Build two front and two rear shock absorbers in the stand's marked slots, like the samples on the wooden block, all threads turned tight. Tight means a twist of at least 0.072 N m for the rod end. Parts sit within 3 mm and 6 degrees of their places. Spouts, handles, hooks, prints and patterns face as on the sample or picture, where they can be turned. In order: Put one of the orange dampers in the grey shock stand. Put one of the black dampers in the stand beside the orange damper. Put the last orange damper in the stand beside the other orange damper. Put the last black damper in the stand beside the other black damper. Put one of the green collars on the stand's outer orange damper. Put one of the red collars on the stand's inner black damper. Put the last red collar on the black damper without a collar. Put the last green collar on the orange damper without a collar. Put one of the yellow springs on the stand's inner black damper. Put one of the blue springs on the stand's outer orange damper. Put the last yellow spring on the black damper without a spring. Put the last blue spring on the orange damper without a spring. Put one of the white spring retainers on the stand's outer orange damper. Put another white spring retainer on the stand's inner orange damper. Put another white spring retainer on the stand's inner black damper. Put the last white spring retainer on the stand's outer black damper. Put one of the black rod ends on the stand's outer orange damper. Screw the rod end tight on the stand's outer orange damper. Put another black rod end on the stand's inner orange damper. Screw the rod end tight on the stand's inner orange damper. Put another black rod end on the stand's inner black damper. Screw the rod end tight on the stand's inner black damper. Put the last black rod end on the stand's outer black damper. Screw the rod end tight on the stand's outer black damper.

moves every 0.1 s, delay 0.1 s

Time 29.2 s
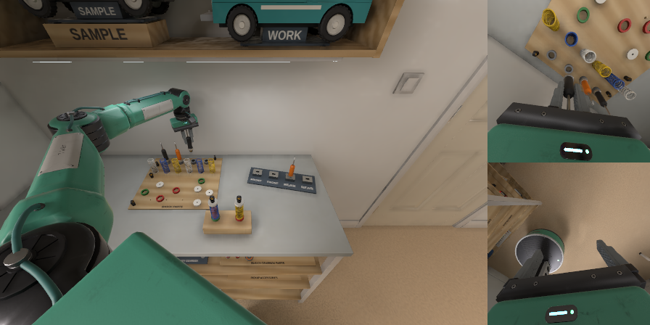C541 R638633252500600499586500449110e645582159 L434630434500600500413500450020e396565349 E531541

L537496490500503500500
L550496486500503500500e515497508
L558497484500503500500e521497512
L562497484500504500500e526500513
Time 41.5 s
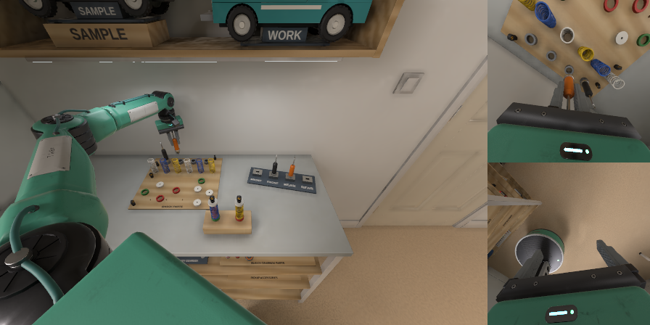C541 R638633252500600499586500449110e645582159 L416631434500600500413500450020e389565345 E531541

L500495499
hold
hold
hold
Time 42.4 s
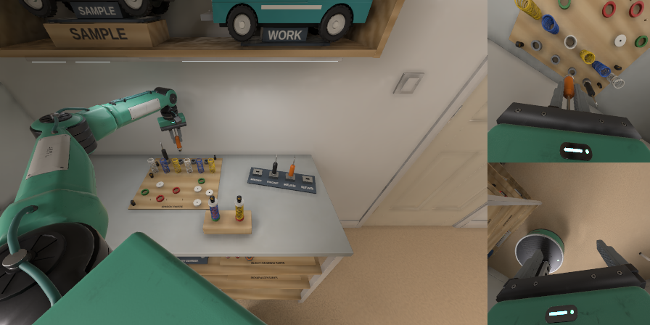C541 R638633252500600499586500449110e645582159 L424628432500600500410500457020e391564346 E531541

L562485486500517500500
L566484485500517500500
L565485485500517500500
L564486485500518499500
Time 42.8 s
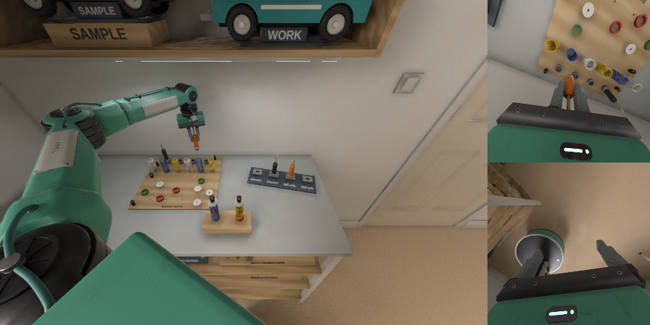C541 R638633252500600499586500449110e645582159 L450622427499600500402499480020e398562351 E531541

L564486485500518499500e531496517
L565486485500518500500e535494517
L565487485500518500500e539495517
L565489485500517499500e540497515
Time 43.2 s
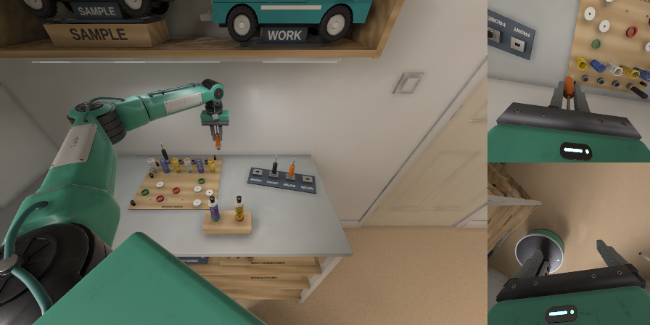C541 R638634252500600499586500449110e645582159 L477617421500600501400499506020e411560357 E531541

L565490485500517499500e543497514
L564490485500518500500e549497514
L565490485500518500500e550498511
L565492485500518499500e553497509
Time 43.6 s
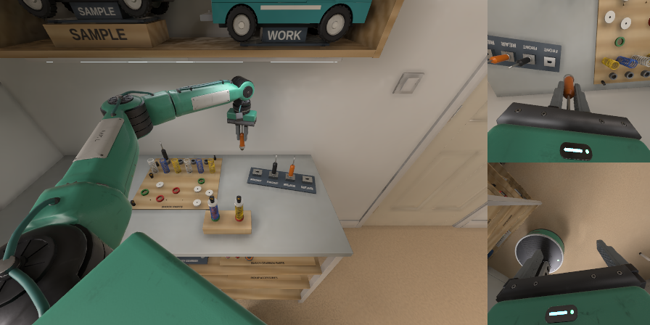C541 R638634251500600499586500449110e644582159 L505613415500600500405500532020e430559362 E531541

L565493485500518499500e555497506
L564494485500518500500e559497503
L565494485500518500500
L564497485500517500500
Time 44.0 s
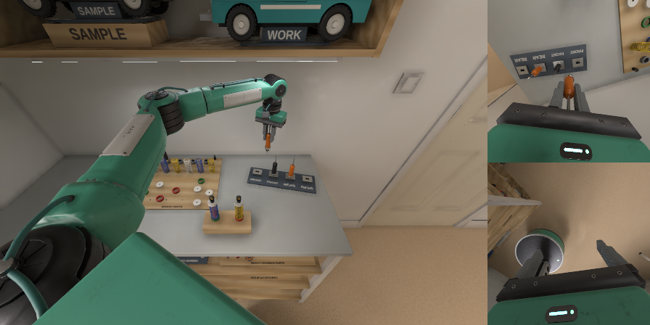C541 R638633251500600499586500449110e644582159 L533610409500600500417500556020e454557364 E531541

L564500485501517499500
L562508486501517499500
L558518487500516499500e563509482
L547530489500513499500e557513482
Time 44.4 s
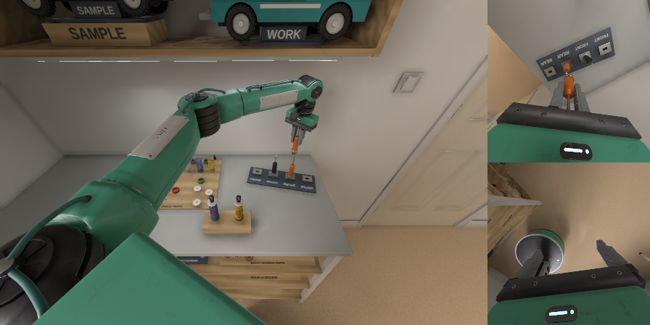C541 R637633251500600500586500449110e644581159 L560612403500600500433500575020e480559359 E531541

L535538492501510500500
L520542495501507500500
L512540497501504499500
L505536498500502499500
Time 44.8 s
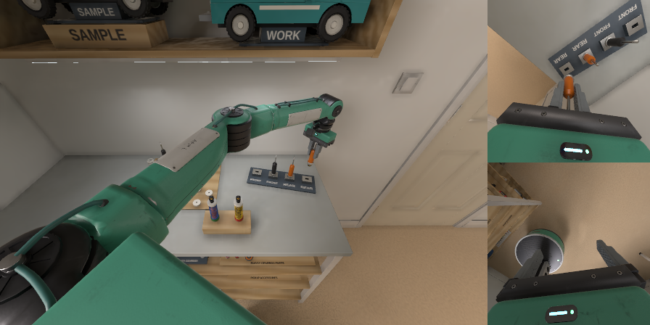C541 R637634251500600500586500449110e644582159 L573628400500600500444500583020e493568353 E531541

L501530499
L499521499
L498513499
L498507499
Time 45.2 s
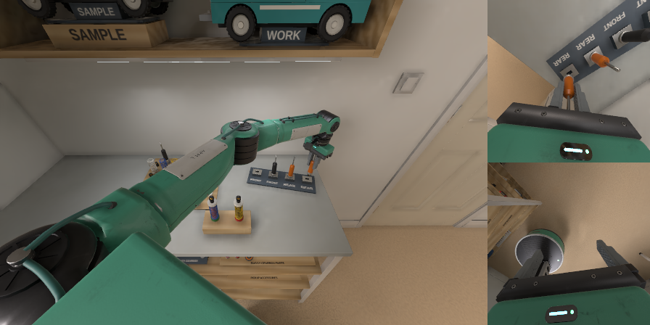C541 R637634251500600500586500449110e644582159 L575640400500600500445500584020e496574351 E531541

hold
L499499499
hold
L498499499
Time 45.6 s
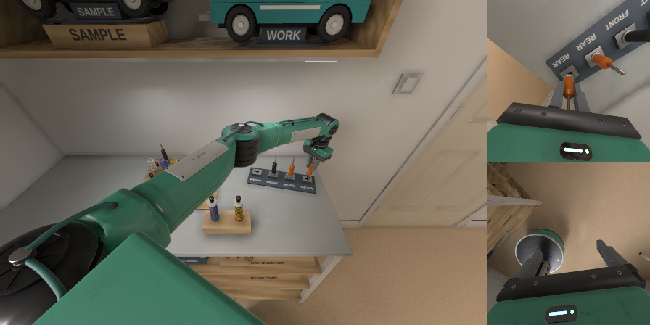C541 R637634251500600500586500449110e644582159 L575642400500600500445500584020e496575350 E531541

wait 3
L497499499
hold
hold
L497498499
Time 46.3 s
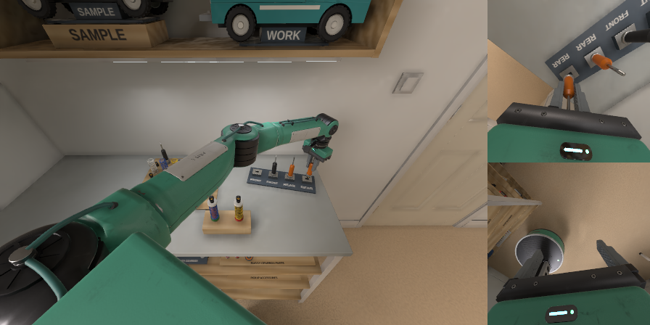C541 R637634251500600500586500449110e644582159 L575642400500600500445500584020e496575351 E531541

hold
hold
hold
hold
hold
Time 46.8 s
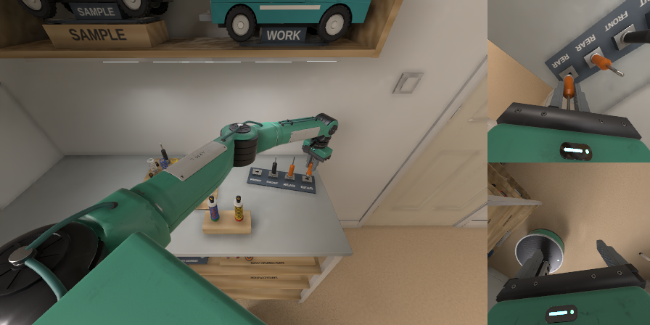C541 R637634251500600500586500449110e644582159 L575642400500600500445500584020e495575351 E531541

L499500500
L499502500
L498504500
L498505499
L498505499
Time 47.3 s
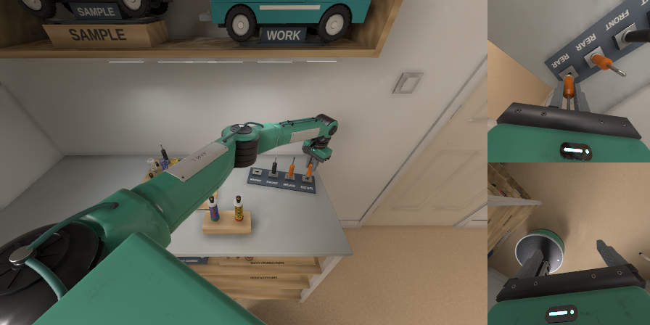C541 R637634251500600500586500449110e644582159 L575643401500600500445500584020e496576350 E531541

L498504499
L498504499
L499505499
L499506499
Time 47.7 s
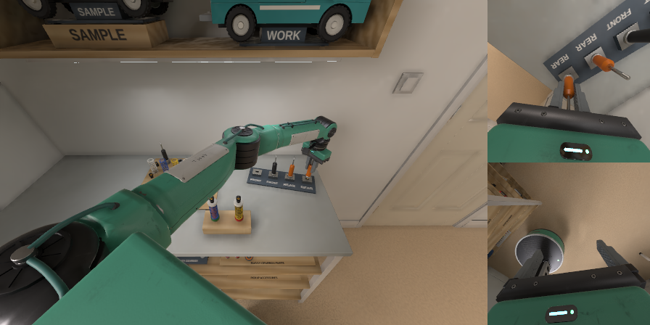C541 R637634252500600500586500449110e644582159 L575646401500600500445500584020e497577350 E531541

L499504499
L498503499
L498504500
L498503500
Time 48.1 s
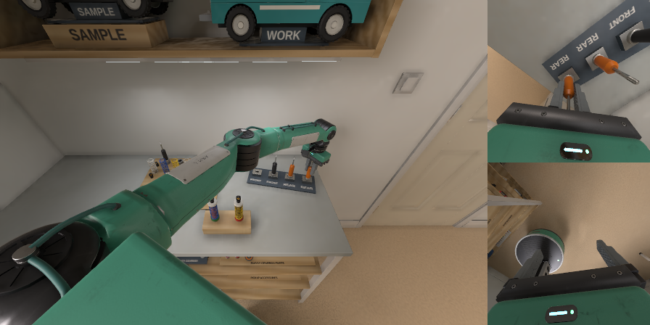C541 R637634251500600500586500449110e644582159 L575648400500600500445500584020e498578349 E531541

hold
L498501499501500500500
hold
hold
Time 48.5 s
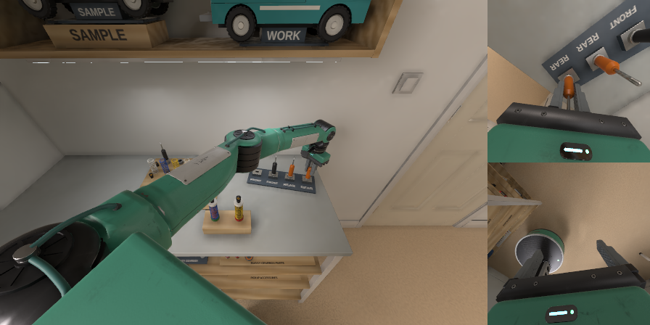C541 R637634252500600500586500449110e644582159 L575648401500600500445500584020e497578349 E531541

hold
L498499499
hold
hold
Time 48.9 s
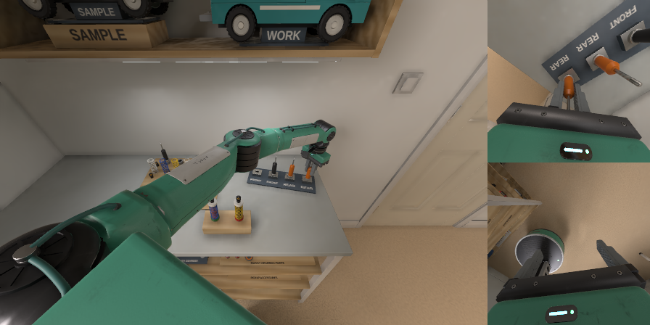C541 R637634252500600500586500449110e644582159 L575648400500600500445500584020e497578349 E531541

hold
L498499499500500500520
hold
hold
hold
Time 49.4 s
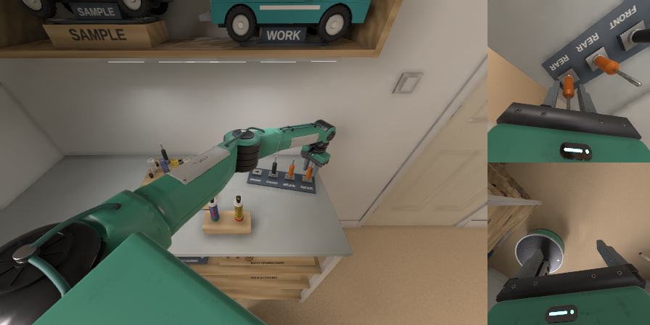C541 R637634251500600500586500449110e644582159 L575648400500600500445500584040e497578349 E531541

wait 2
L498492500
L498483500
L494471501
L489463501
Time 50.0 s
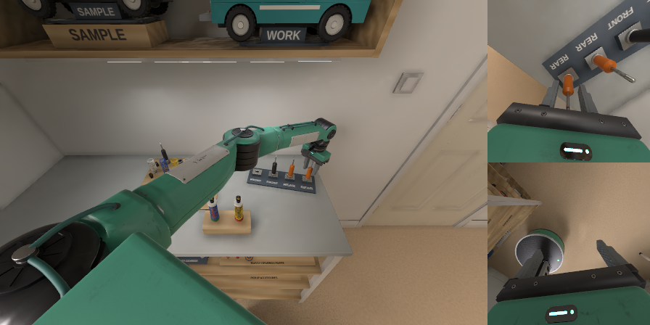C541 R637634251500600500586500449110e644582159 L574644400500600500445500584040e495575351 E531541

L476460504500498500500
L464461506500497500500e459480519
L449472509500496500500e448485521
L439483511499496500500e441491518
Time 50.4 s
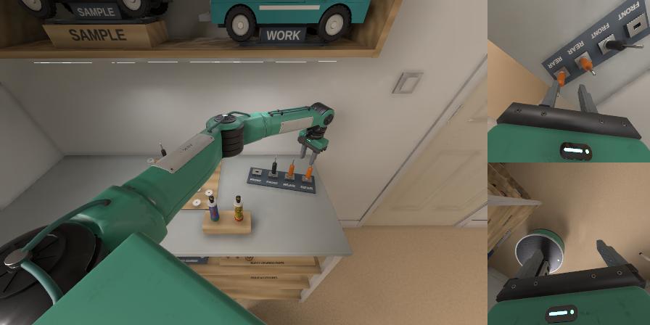C541 R637634251500600500586500449110e644582159 L563629403500600501443499582040e477568360 E531541

L434493512499495500500e439497514
L433495512500495500500e438499509
L432498512500495500500e440500505
L433498512499495500500e445501501
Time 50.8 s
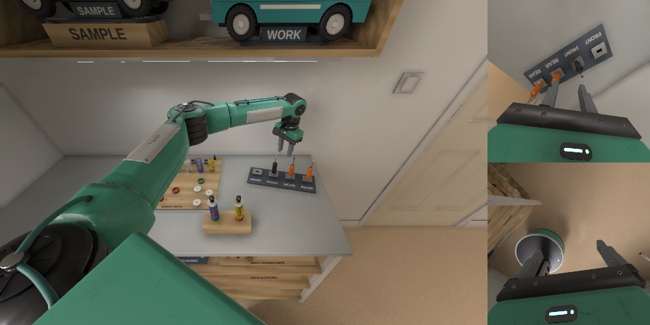C541 R637633251500600500586500449110e644581159 L537625407500600501437499578040e450566364 E531541

L433499512499495500500e448501498
L433499512500495500500e448497495
L434499512500495500500
L434497512500495500500
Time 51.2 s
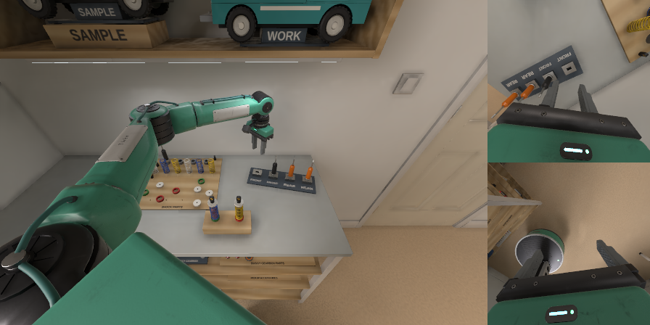C541 R638633251500600500586500449110e644582159 L509625413500600501432500573040e427565362 E531541

L434498512499495500500
L434498512499495501500
L434498512500495501500e463497486
L434498512500495500500e465496485
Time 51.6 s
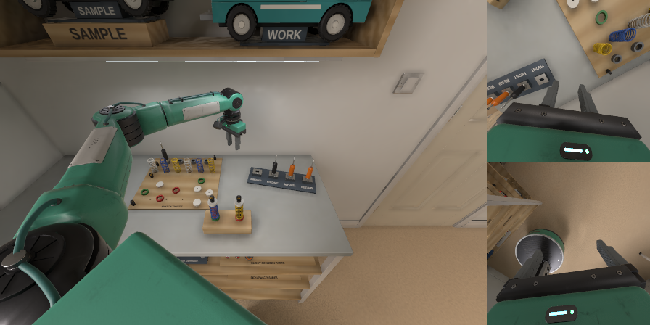C541 R638633251500600500586500449110e645582159 L482624418500600500427500568040e409565356 E531541

L434498512500495500500e467497484
L434498511500496500500e470499484
L434498512500495501500e474499485
L435497512500495501500e478499486
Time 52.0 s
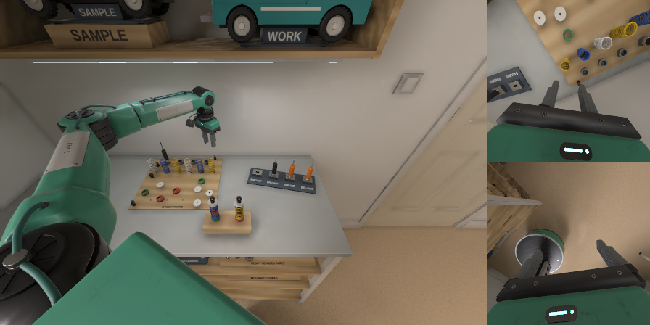C541 R638634252500600500586500449110e645582159 L454624423501600500422501563040e395564349 E531541

L434498512501495500500e480497488
L434498512501495500500
L434498512500495500500
L436497511500495501500
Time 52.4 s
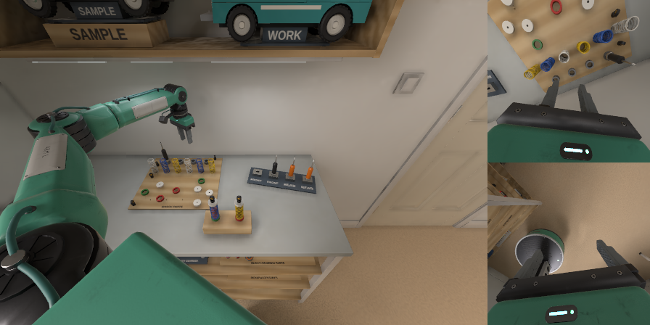C541 R638633252500600500586500449110e645582159 L426624429501600500418500557040e387563343 E531541

L442498510500496501500
L450499509500496500500
L462501507501497500500
L474503504501498501500
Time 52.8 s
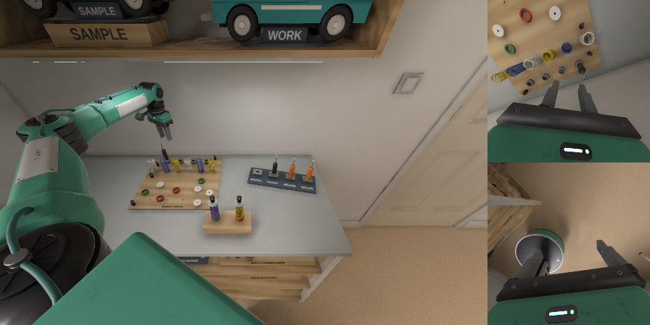C541 R638633252500600500586500449110e645582159 L403624433501600500414501551040e385564342 E531541

L485505501
L494506500
L499505499
L501503499
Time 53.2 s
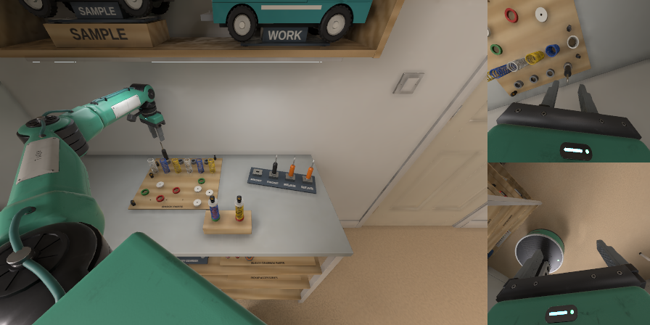C541 R638633252500600499586500449110e645582159 L397626434500600500414500551040e385565342 E531541

hold
hold
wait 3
L501498499
L502498499
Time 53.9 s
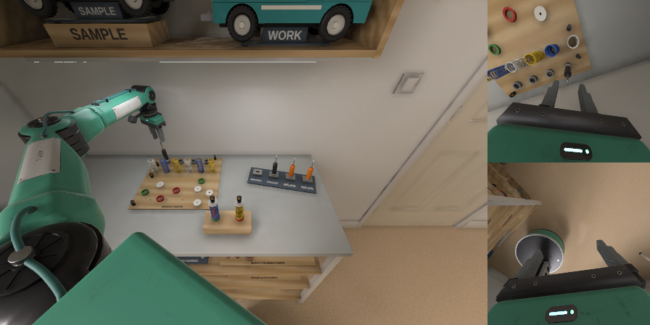C541 R638633252500600499586500449110e645582159 L397627434500600500414500551040e386565342 E531541

hold
hold
L500499498
hold
L500505498
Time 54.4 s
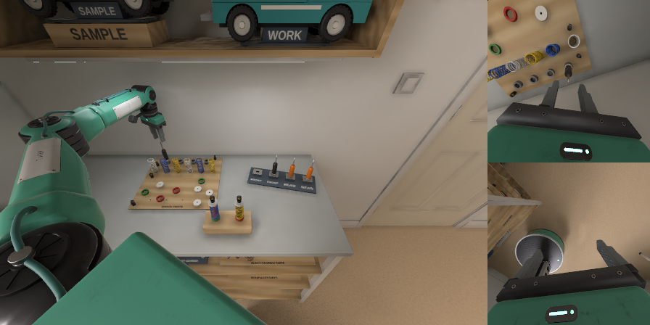C541 R638633252500600499586500449110e645582159 L398627434500600500414500551040e385565342 E531541

L501512498
L501521498
L501529498e505506504
L500533498
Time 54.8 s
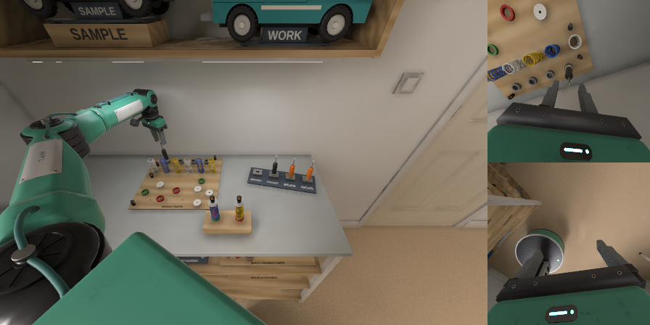C541 R638633252500600499586500449110e645582159 L398634434500600500414500551040e386567342 E531541

L500532498
L499526498
L500519499
L500511499
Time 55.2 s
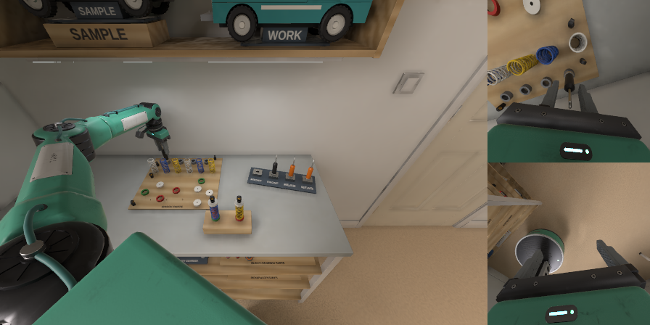C541 R638633252500600499586500449110e645582159 L398647434500600500414500551040e388571343 E531541

L500505499
hold
hold
L500498499500500500460
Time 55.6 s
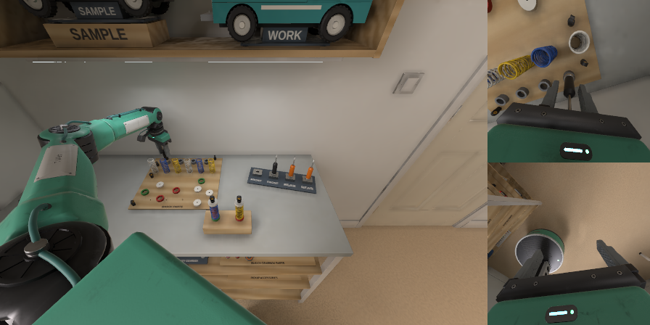C541 R638633252500600499586500449110e645582159 L398649434500600500414500551040e389572343 E531541

hold
hold
hold
hold
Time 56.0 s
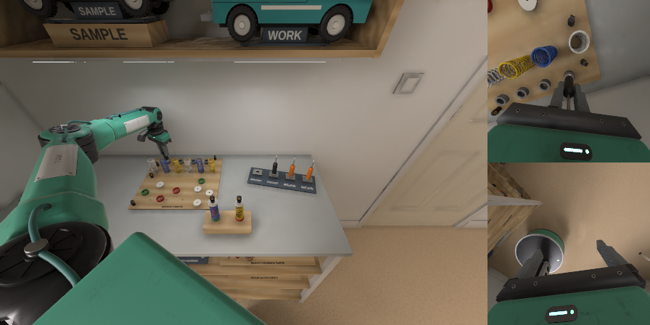C541 R638633252500600499586500449110e645582159 L398649434500600500414500551020e389572344 E531541

hold
L500492499
L500484499
L500474499
L500468498
L501467498
